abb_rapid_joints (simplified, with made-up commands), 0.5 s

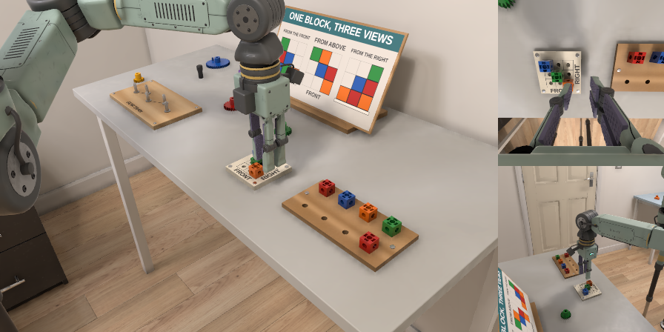R joints -68 107 82 118 71 88 -64, 638 48 65, 0 0 -100, 23 -97 0, 31. Torso joints 560. Camera 370 -553 475, 30 78 -55, 91 -41 -8
MoveAbsJ [-68.4,107.4,82.4,118.4,71.3,88.3,-64.0], v10, fine, tool0;
g_MoveTo 31.1;
Set_torso [560.1];

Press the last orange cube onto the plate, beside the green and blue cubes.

MoveAbsJ [-44.5,108.3,86.8,103.9,71.6,88.4,-71.6], v300, fine, tool0;
Set_torso [561.5];
